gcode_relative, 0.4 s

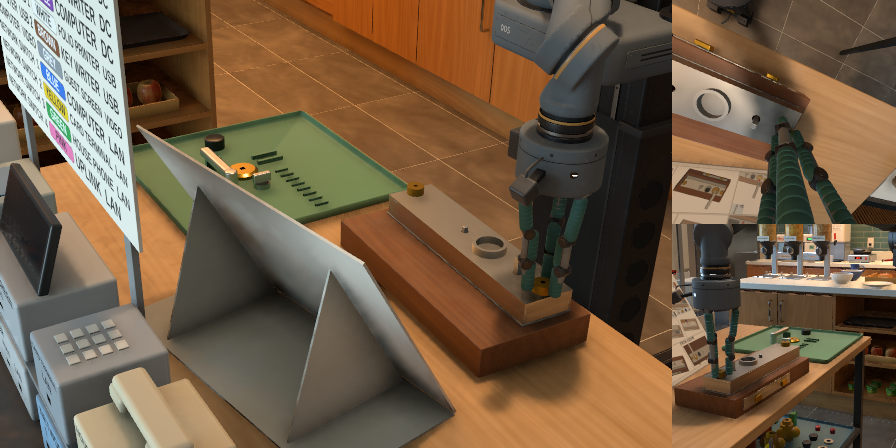R 485 475 917, 1 0 -100, -90 43 -1, 24. Camera 1228 1229 1567, -44 -75 -49, -86 50 1

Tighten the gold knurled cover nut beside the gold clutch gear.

G91 G1 X0.0 Y0.0 Z0.0 A-0.1 B0.0 C50.4 S38.7
